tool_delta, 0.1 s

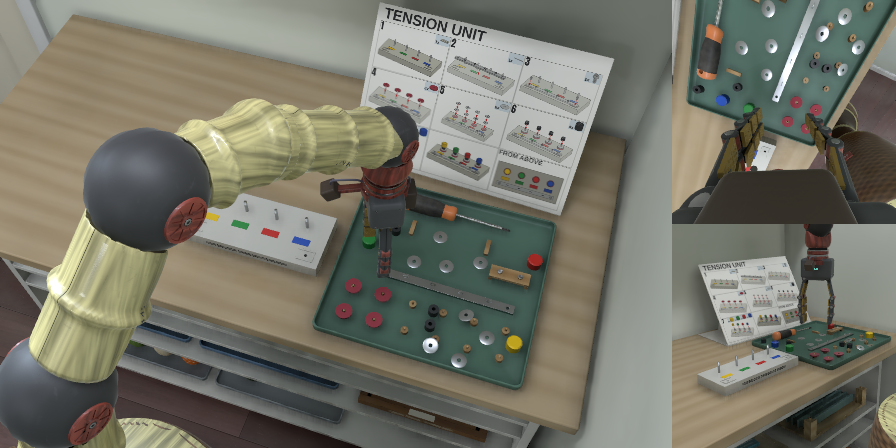R 46 1031 656, -1 100 0, 9 0 -100, 69. Camera 1153, -2 83 56, 100 3 0

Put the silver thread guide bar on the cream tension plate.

R552511510500501522465
